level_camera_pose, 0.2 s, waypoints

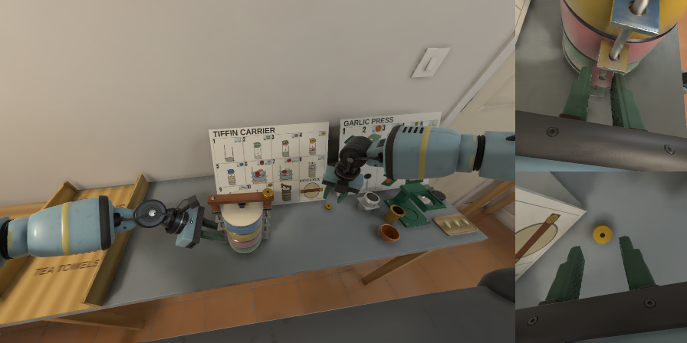R 271 505 374, -1 100 0, 92 1 -38, 39. L -118 521 247, 76 65 7, 9 0 -100, 22. Base. Head -7 45. Camera 571, 0 71 71, 100 0 0
R568626344499600500592501462039 L471630312576565507509500400022 B500500500 E500500

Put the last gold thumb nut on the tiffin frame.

R568639343500600500592501462039 L471630312576565506508499400000
